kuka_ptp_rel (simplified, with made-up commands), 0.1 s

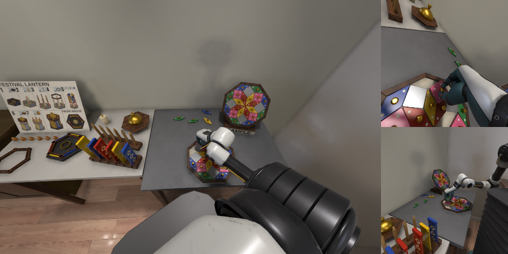R joints -20 34 133 14 -69 28, 356 -313 835, 4 0 -100, 100 -6 4, 0, tips 15 37 124, 16 59 125, 7 45 62, -10 42 56, -22 42 51. Torso joints 338. Base. Camera 76 -48 1435, 53 -37 -76, -55 -84 2

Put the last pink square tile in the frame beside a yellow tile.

PTP_REL {A1 0.37, A2 -0.26, A3 -0.24, A4 0.07, A5 -0.15, A6 -0.32}
GRIP(0.0)
